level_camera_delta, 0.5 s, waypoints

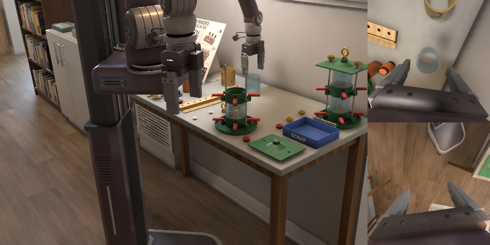R -19 354 888, 0 100 0, 50 0 87, 94. L 272 581 1779, 0 100 -1, 77 0 64, 90. Base. Camera 686, -2 42 91, 100 6 0

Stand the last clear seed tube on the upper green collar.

R500500499 L501540498501500501500 B500500500
